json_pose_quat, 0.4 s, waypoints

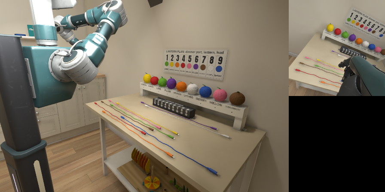R 339 176 378, 10 19 -98, 87 -50 -1, 72, tips 15 -12 123, 15 106 124, 6 44 74, -10 40 67, -21 39 60. Base. Camera -311 -634 442, 84 46 -29, 49 -87 2
{"arm": {"position": [0.339, 0.176, 0.378], "rotation": [0.056, -0.861, -0.496, -0.091], "gripper": 0.072, "thumb": [0.015, -0.012, 0.123], "index": [0.015, 0.106, 0.124], "middle": [0.006, 0.044, 0.074], "ring": [-0.010, 0.040, 0.067], "little": [-0.021, 0.039, 0.060]}, "base": [0.000, 0.000, 0.000]}

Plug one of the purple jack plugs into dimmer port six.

{"arm": {"position": [0.347, 0.173, 0.376], "rotation": [0.059, -0.859, -0.500, -0.089], "index": [0.016, 0.106, 0.124], "middle": [0.006, 0.044, 0.075], "ring": [-0.010, 0.040, 0.066], "little": [-0.022, 0.039, 0.060]}, "base": [0.073, -0.026, -0.003]}
